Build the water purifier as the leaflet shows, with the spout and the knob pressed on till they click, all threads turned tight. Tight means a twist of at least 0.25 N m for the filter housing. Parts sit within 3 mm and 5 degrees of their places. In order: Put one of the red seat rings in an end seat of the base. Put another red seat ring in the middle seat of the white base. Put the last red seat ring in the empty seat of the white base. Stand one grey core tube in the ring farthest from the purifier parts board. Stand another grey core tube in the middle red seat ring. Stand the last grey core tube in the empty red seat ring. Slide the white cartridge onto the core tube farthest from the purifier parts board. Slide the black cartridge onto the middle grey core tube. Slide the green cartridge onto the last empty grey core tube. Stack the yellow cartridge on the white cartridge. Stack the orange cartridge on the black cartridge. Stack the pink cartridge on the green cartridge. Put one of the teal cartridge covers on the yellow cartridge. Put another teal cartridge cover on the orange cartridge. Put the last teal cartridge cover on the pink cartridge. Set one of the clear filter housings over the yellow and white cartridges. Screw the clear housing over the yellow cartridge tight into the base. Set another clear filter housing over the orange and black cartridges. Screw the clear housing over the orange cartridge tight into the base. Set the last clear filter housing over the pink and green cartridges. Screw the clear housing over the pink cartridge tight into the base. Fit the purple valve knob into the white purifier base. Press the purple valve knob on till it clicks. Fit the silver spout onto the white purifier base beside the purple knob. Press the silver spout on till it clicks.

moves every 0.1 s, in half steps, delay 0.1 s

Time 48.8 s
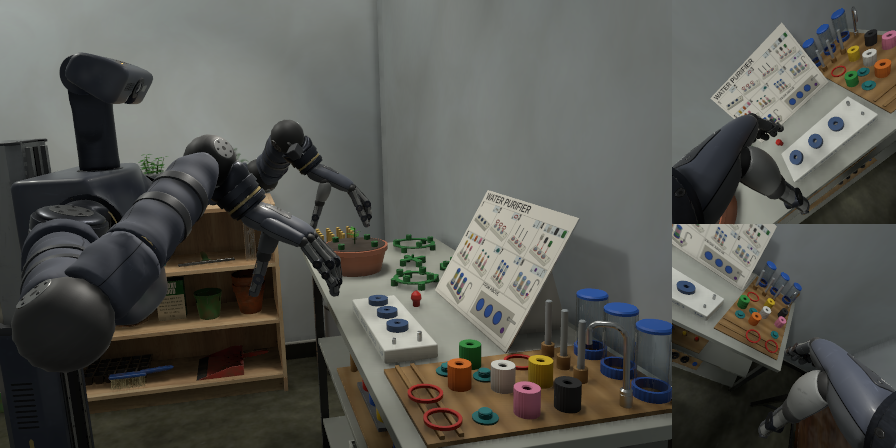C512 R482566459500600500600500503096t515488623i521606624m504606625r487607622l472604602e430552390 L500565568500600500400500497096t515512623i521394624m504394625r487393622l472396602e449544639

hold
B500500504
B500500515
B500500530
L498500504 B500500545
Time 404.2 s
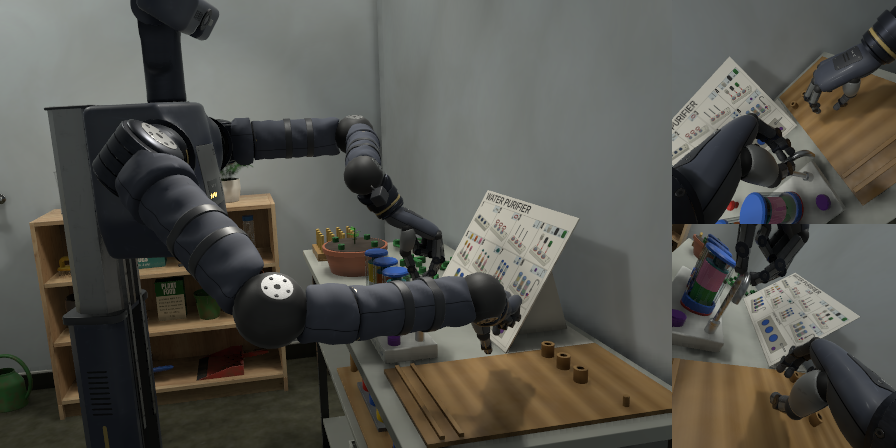C512 R564605494517591538536458583029t515525624i523569625m506569625r490540566l479539559e477563425 L538582519500600500400500495004t515464624i524445626m507445625r490460561l479461556e511519598

L501504501501480499500l500500498
L501506501500490500500
Lr500499497l500499498
hold
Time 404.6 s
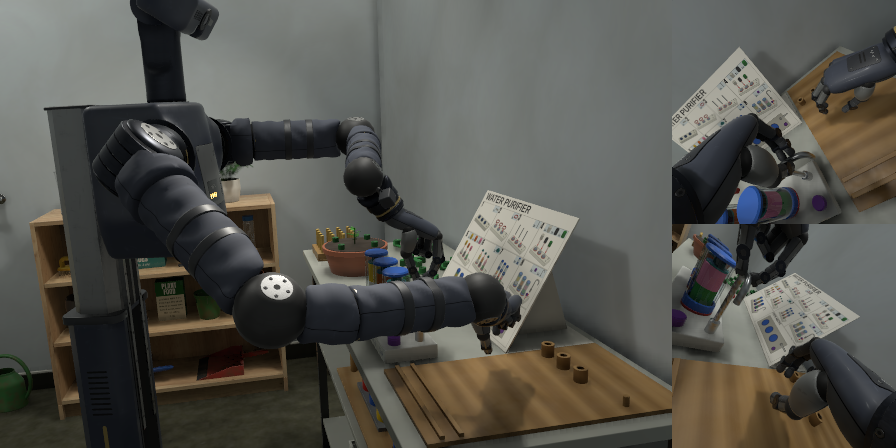C512 R564605493517591538536458583029t515525624i523569625m506569625r490540566l479539559e477563425 L538583519500600500401500483004t514464624i524445625m507444625r490460559l479461553e512520595

hold
L501504501500496500500t503488497r500499499l500499499
L501502501500492500500
L501502501501492501500
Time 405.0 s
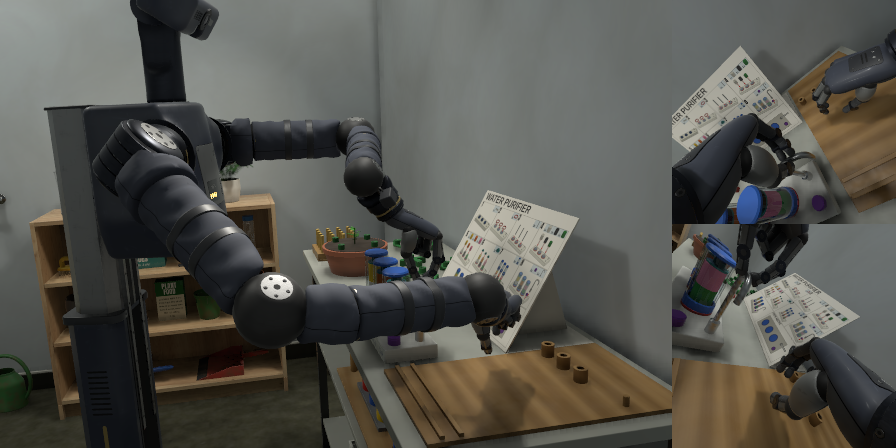C512 R564605493517591538536458583029t515525624i523569625m506569625r490540566l479539559e477563425 L538582519500600500402500482004t514464624i524446625m507444625r490459557l478459552e512520595

L503502500501492501500t503488496r499499499l500499499
R500500500
hold
hold
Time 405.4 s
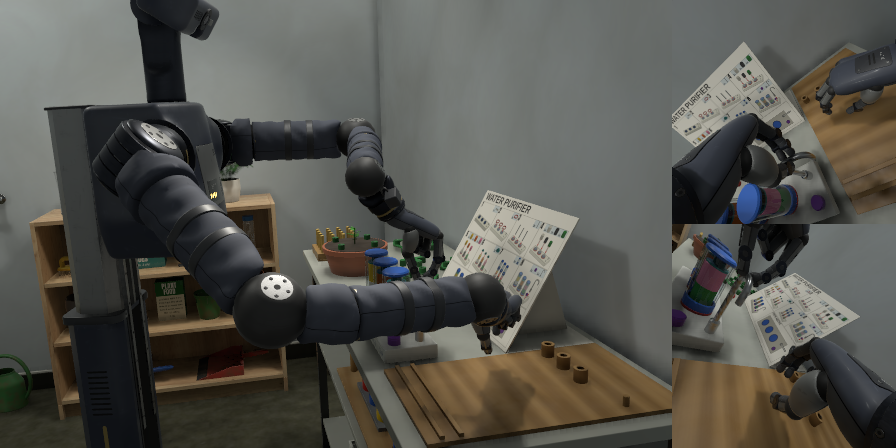C512 R564605493517591538536458583029t515525624i523569625m506569625r490540566l479539559e477563425 L539582519500600500403500477004t514464624i524445625m507444625r490458556l478458551e512520593

Lt502494498i499502499m500503499
L501502501500498500500t500500501i500501500m500501500
Lt500501500i500498500m500498500
L500502500500502500500t500502500i500497500m500497500
L500498500t500503499i500496500m500496500
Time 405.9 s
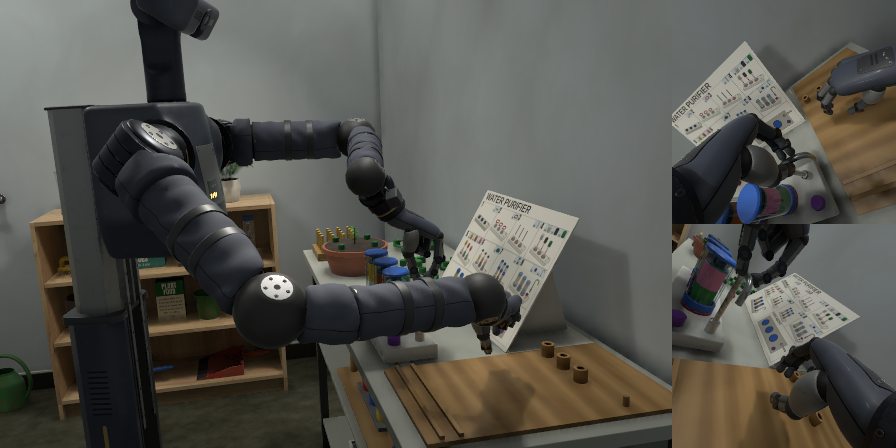C512 R564605493517591538536458583029t515525624i523569625m506569625r490540566l479539559e477563425 L539582519500600500403500476007t514466625i524444625m507443625r490458556l478458551e512520593

L501492501t501505500i500494500m500495500r500501502l500501502
L500476500t501503500i500495500r500502506e501482504
L500464500t501501500r500500505l501502506e500474503
L500460500r500500503l501501503e498474504
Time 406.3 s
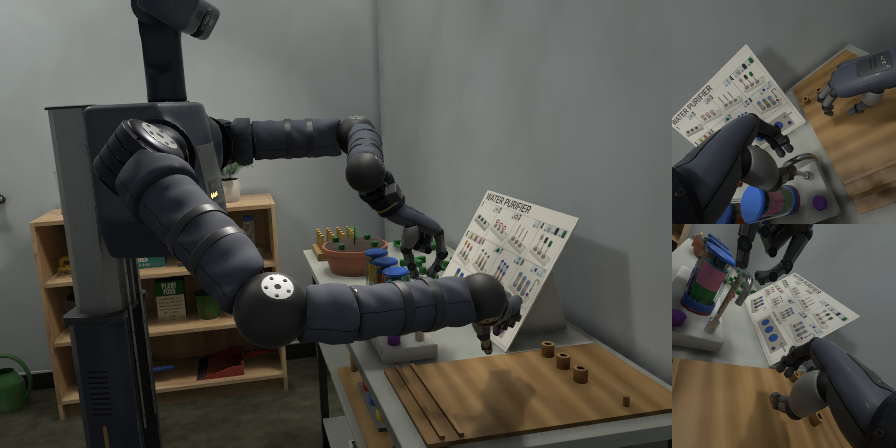C512 R564605493517591538536458583029t515525624i523569625m506569625r490540566l479539559e477563425 L539579519500600500403500477017t515470625i524438625m507438625r490460559l478459553e512519593

Re500502497 L499468501r500500502l501502504
L500480500r500500502l501501503
L501490499r500500502l501501503
Lr500500502l500500502
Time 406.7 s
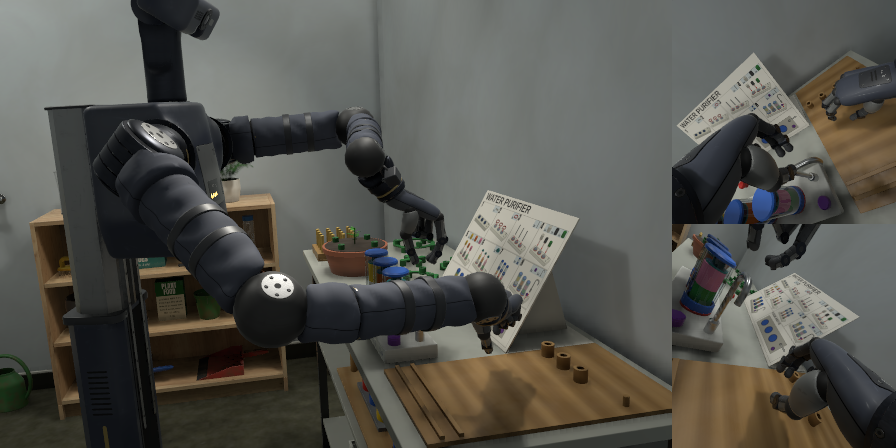C512 R564605493517591538536458583029t515525624i523569625m506569625r490540566l479539559e477563424 L539574519500600500403500477017t515470624i524438625m507437625r490459563l479461558e512514594

Lr500500502
Lt500496500i500504500m499504500r500501502l500500501
L497502500t500495500i500505500m499505500
L494504500t500495500i500505500
L497508500t500495500i500505500m500505500
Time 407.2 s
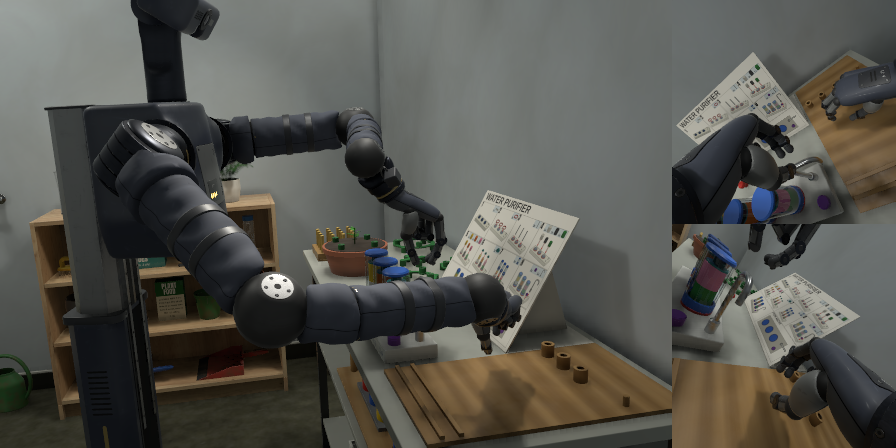C512 R564605493517591538536458583029t515525624i523569625m506569625r490540566l479539559e477563424 L539574519500600500403500477011t515467624i524440625m506440625r490460565l478461559e512514594

L500512500t500496500i500505500m500505500
L500514500t500496500i500506500m500505500
L500516500t500495500i500505500m500505500
L500518500t500495500
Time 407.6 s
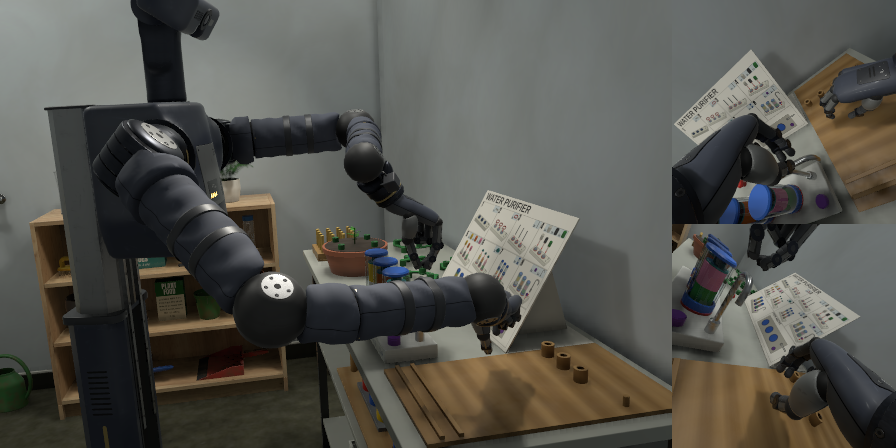C512 R564605493517591538536458583029t515525624i523569625m506569625r490540566l479539559e477563424 L538576519500600500403500477000t515462624i524446626m506446625r490460566l479461559e512516593

L499520501t500497499i499503499m500502499
L499518501t501490497i498505498m500505498r500499499l500499499
L500516500i498505498r500500497l501500497
L500516500t500496498i500502499m500502499l501499497
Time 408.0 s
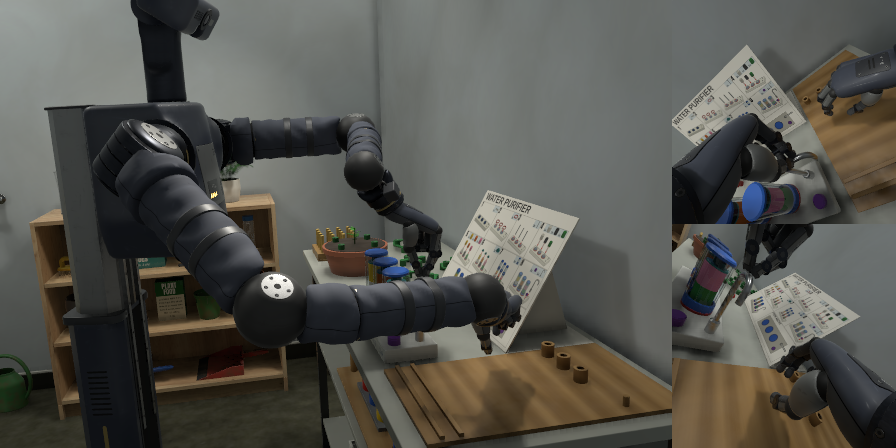C512 R564605493517591538536458583029t515525624i523569625m506569625r490540566l479539559e477563424 L538580519500600500403500477000t515459624i523450625m506449625r490460565l478461559e512518593

L497524500t500496499r500500497
L497530500t501489496i499505498m500503499r500499497l500499498
L497534500t502481492i497509496m499506498l500500498
L497534503t502480491r500500497l500500498
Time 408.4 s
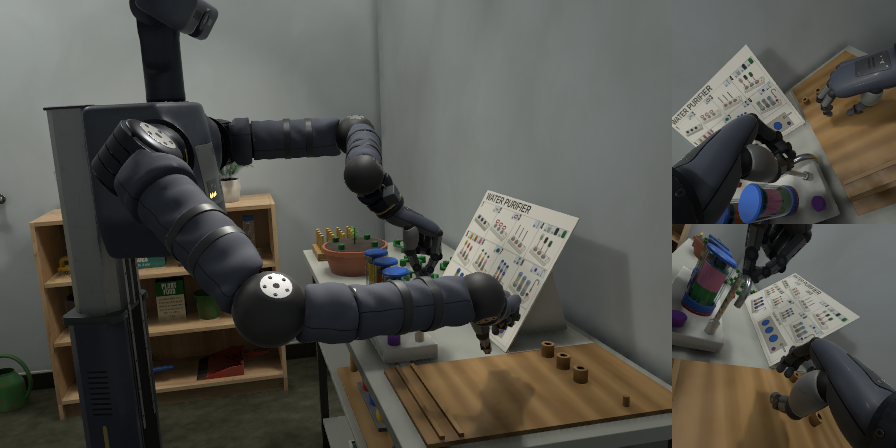C512 R563605493517591538536458583029t515525624i523569625m506569625r490540566l479539559e477563424 L539581519501600500403501477000t515459624i524450625m506452622r490460562l479460556e512519593

Lt502486495i498507498m500504500r500499497l500499498
Lt501492498i500504499m501500502r500499498
Lt501494498r500499500l501500500
L500530503i499503499m500499502r500500502
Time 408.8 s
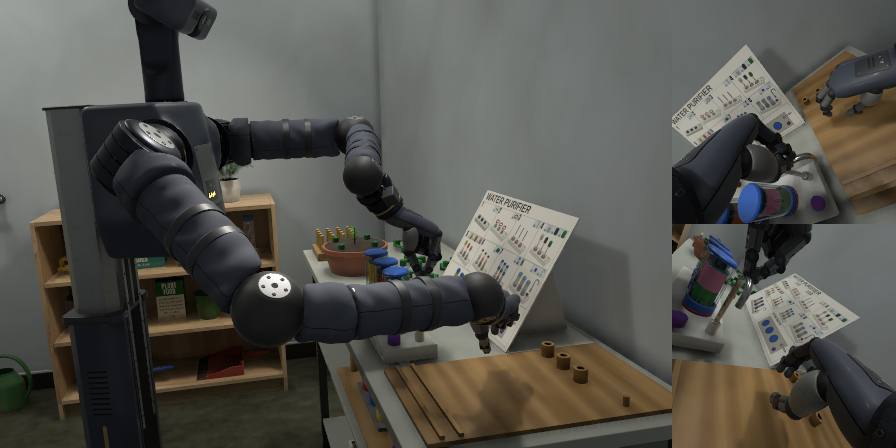C512 R563605494517591538536458583029t515525624i523569625m506569625r490540566l479539559e477563424 L538581519501600500403501477000t515458624i523451625m506453622r490459559l478459553e512519593

L500512503t500497498i500498500m500495502l501501502
L499494501t500504500i501489502m501489503r500501505l501502503
L500490503t500509500i501487500m501485503r500501505l501502503
Li502486500r500501505l500501503
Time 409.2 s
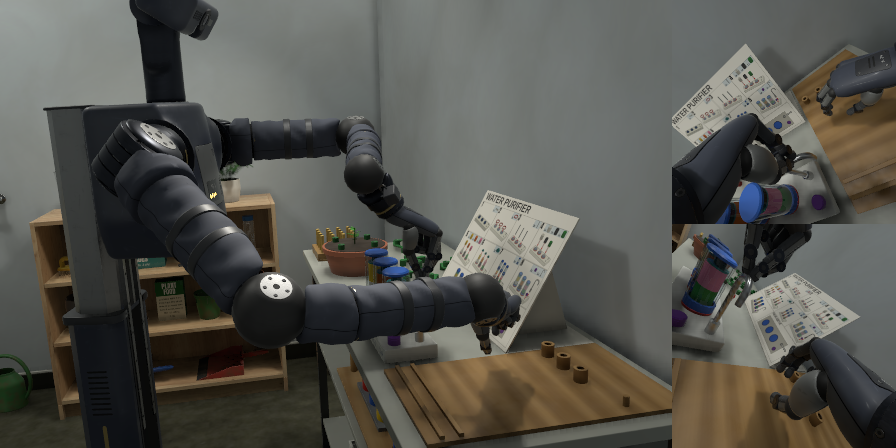C512 R563605493517591538536458583029t515525624i523569625m506569625r490540566l479539559e477563424 L538581519500600500403500477000t515460624i523451625m506450623r490459561l479460555e512519593

L499506501t500506500i500491499r500500502
L497518500i499496499r500500501
L499520499i499499500l500500501
L501512499
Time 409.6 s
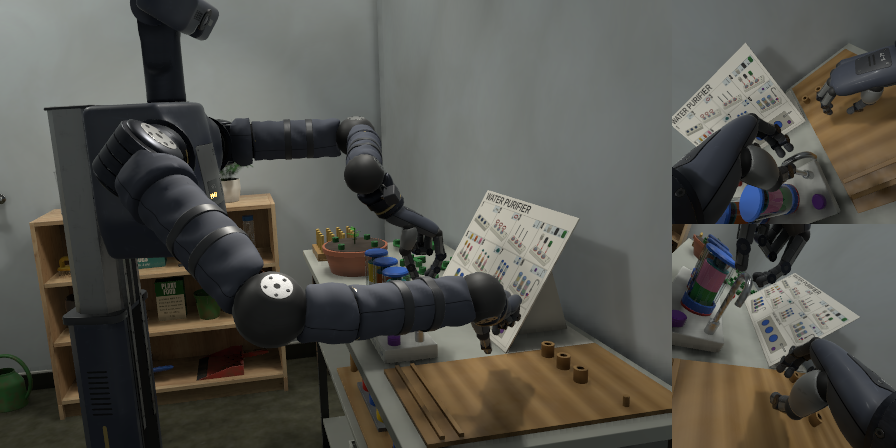C512 R563605493517591538536458583029t515525624i523569625m506569625r490540566l479539559e477563424 L538582519500600500403500477015t515468624i524438625m507438625r490460565l479461558e512520593

hold
hold
L499500501
hold
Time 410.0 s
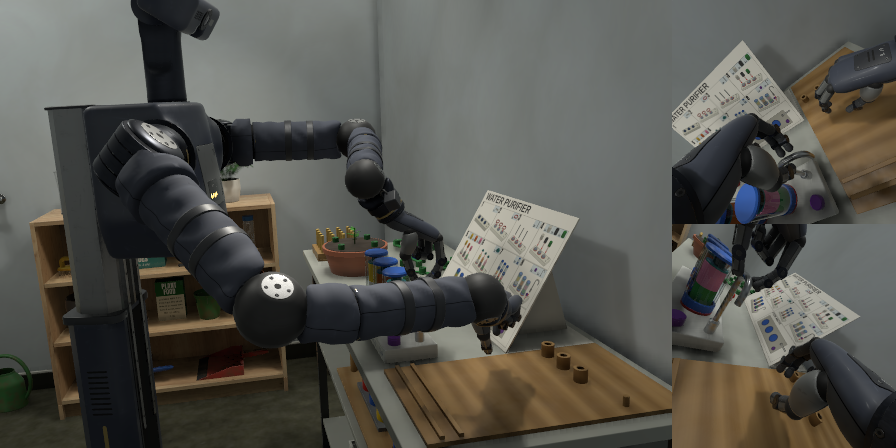C512 R564605493517591538536458583029t515525624i523569625m506569625r490540566l479539559e477563424 L538583519500600500403500477015t515468624i524437625m507438625r490460566l479462559e512521593

Lt500497501i500504500m499504500
Li500505500m499505500
Lt500496500i500505500m500505500
Lt500494500i500506500m500505500
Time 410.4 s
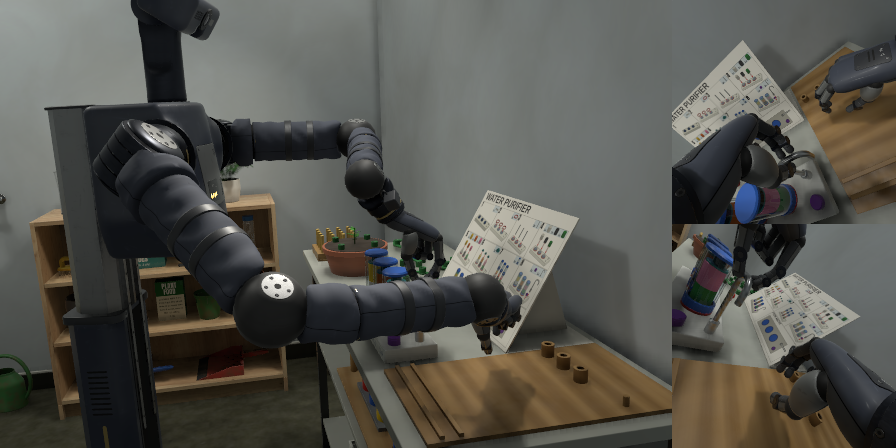C512 R564605493517591538536458583029t515525624i523569625m506569625r490540566l479539559e477563424 L538584519500600500403500477010t515466625i524441626m506442625r490460566l479462559e512521593

Lt500499500i500505500m500500499
Li500506500
Lt500494498i499502499m500504499l500499500
Lt501492497m500504499r500499498l500499498
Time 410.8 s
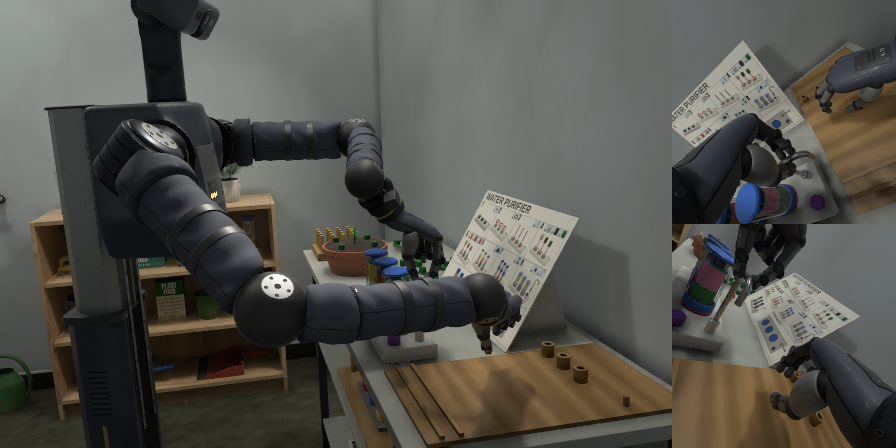C512 R564605493517591538536458583029t515525624i523569625m506569625r490540566l479539559e477563424 L538583519500600500403500477008t515466625i525445627m506442625r490460566l479461559e512521593

Lt501493498r500500497
L499498499i499503499l500500497
L500494500r500500497l500499498
L500488500
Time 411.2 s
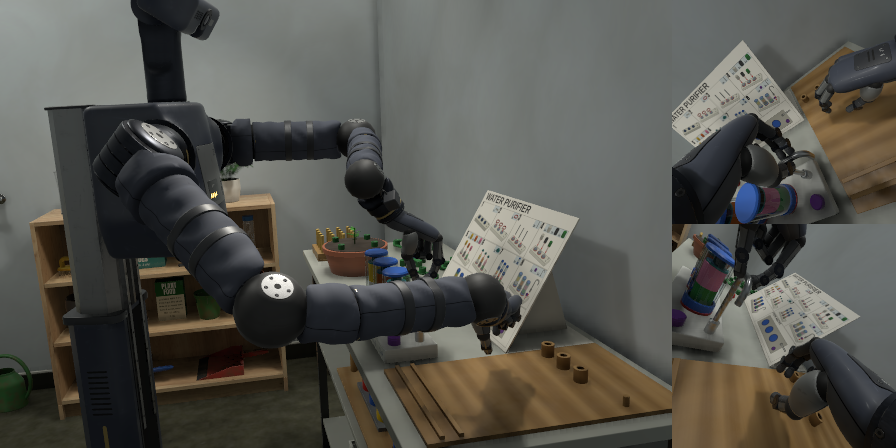C512 R564605493517591538536458583029t515525624i523569625m506569625r490540566l479539559e477563424 L538583519499600500403500477007t515465625i524444626m506442626r490460563l478461556e512521593

L500484500
L499480499e501484501
L499482501i500502499m500502499r500499499e500484500
L500488500m500501500
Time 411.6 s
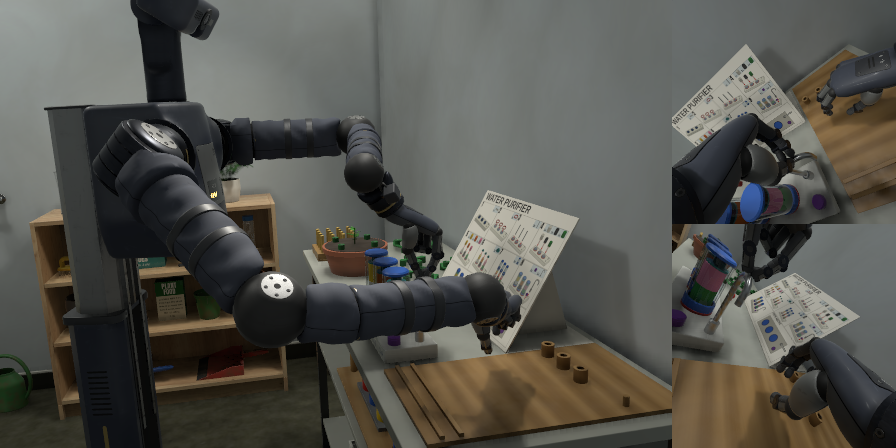C512 R564605493517591538536458583029t515525624i523569625m506569625r490540566l479539559e477563424 L538580519500600500403500477000t516460623i523447625m506445624r490459561l478460555e512519593

hold
Lt499499501i501503500m500503501r500501505l501501504
Lm500503501
R499496499t500495500i500505500m500505500 L497496503t499507501i500495501m500493501r500500502l500500502
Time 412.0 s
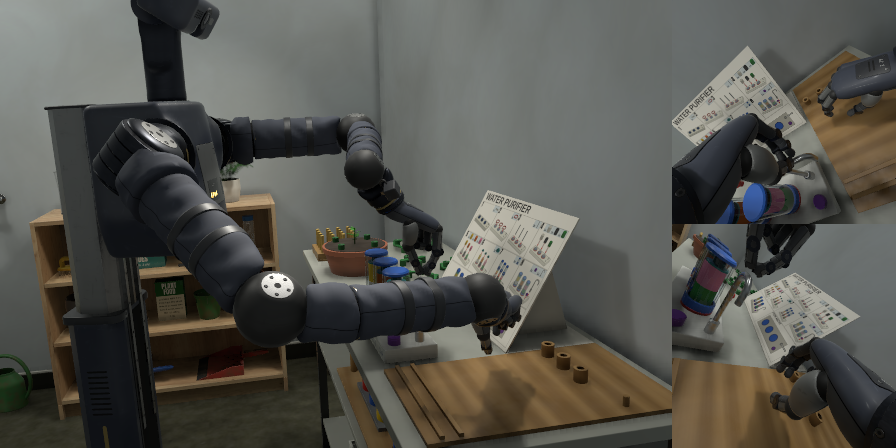C512 R564605493517591538536458583029t515525624i523569625m506569625r490540566l479539559e477563425 L538579519500600500403500477000t516459624i524448625m506447625r490459563l479460557e512518593

R489474491497504503500t500489500i500511500m500511500 L492472515t500516500i500483500m500484500r500500502l500500501
R479450479493510504500 L484444533t500523500i501478500m500476500
R465434464490512507500 L471432555t500521500i500478500m500480500
R454430455488512508500 L461436573e480460574
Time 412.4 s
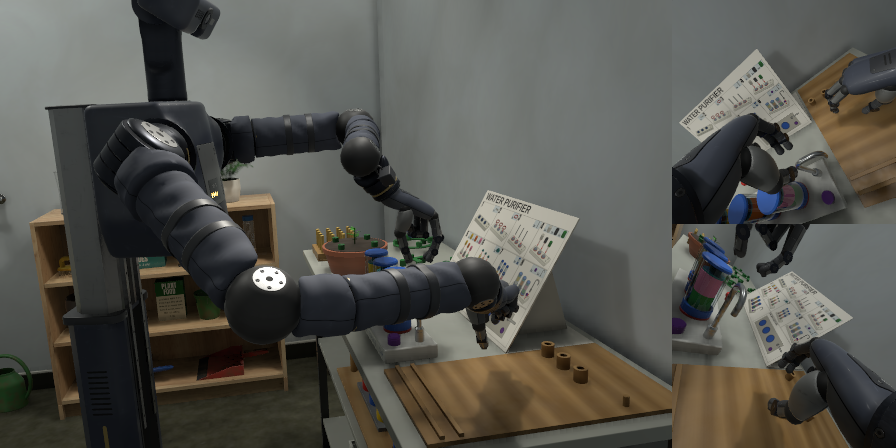C512 R561598490517592535541462583048t514515624i523579625m506579625r490540566l479539559e475559420 L536571524500600500403500477032t515477625i525431625m506429625r490460566l479461559e511515597

R450430450490512507500 L457442584e473462583
R448434448491510505500 L455448588e465466587
R449434446491510505500 L455450588
R449434446491512508500 L456454585
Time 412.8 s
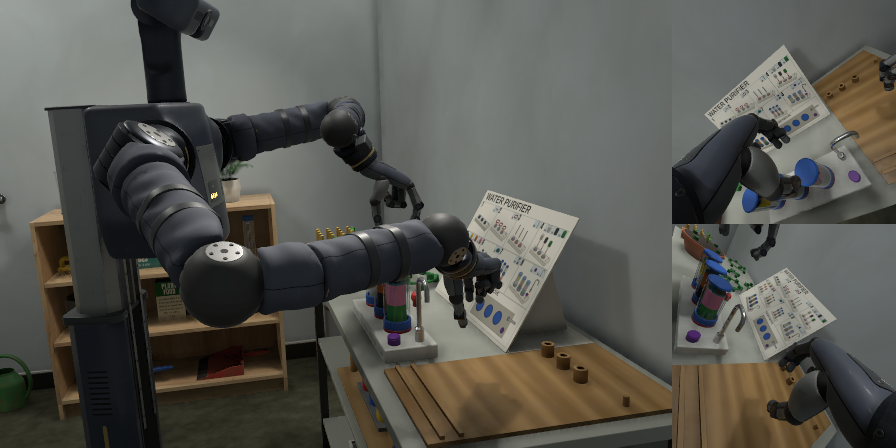C512 R552586480516595527548469582051t515514624i523580625m506580625r490540566l479539559e467548406 L528561539500600500403500477050t515486624i524421626m506421625r490460566l479461559e506507614

R449434446490514509500 L460460576
R449438446487512509500 L470468562
R456448454488510508500e458450471 L484480536
R468460464491510505500 L494494511
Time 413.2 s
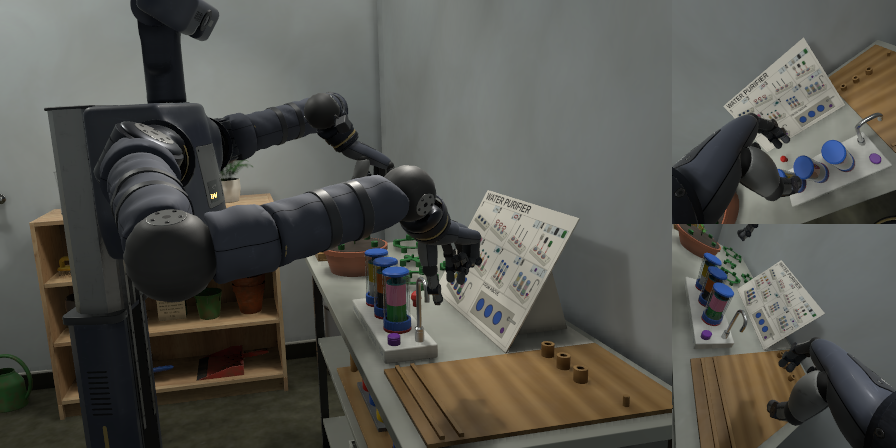C512 R539570467512598516558479579051t515514624i523580625m506580625r490540566l479539559e456537397 L520551556500600500403500477050t515486624i524421626m506421625r490460566l479461559e496504630

R483478481
hold
R500500500
hold
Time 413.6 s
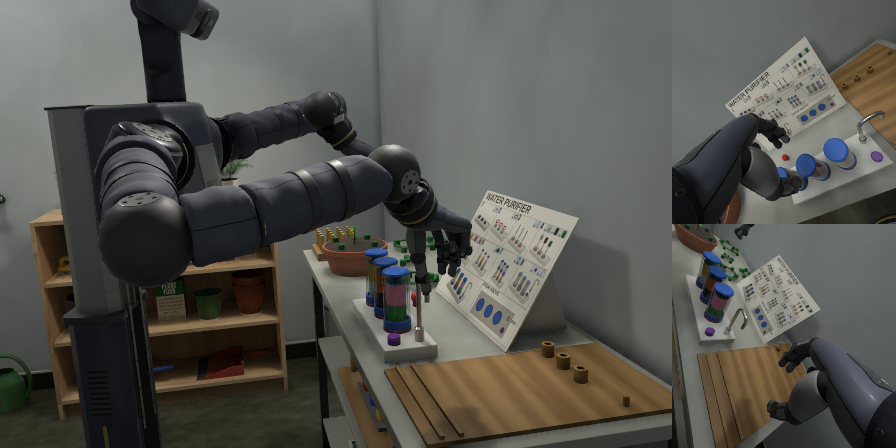C512 R536566463511598513561483577051t515514624i523580625m506580625r490540566l479539559e452532394 L519551556500600500403500477050t515486624i524421626m506421625r490460566l479461559e495503632

hold
hold
hold
hold
